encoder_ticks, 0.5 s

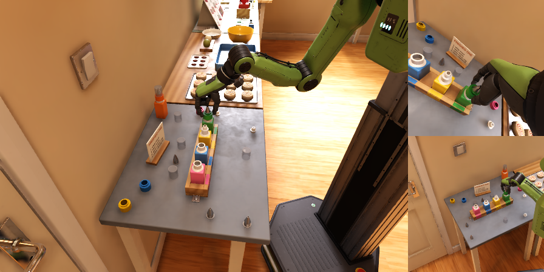R joints 5 15 114 -85 26, 495 -262 118, 0 0 -100, 92 -38 0, 15, tips 7 24 125, 24 64 126, 6 44 70, -10 42 62. Torso joints 803. Base. Camera 698 462 657, -19 -73 -65, -96 27 -2
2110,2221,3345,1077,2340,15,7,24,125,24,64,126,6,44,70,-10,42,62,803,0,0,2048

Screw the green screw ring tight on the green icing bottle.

2110,2221,3345,1076,2340,17,17,21,125,15,68,125,6,44,70,-10,42,62,803,0,0,2048
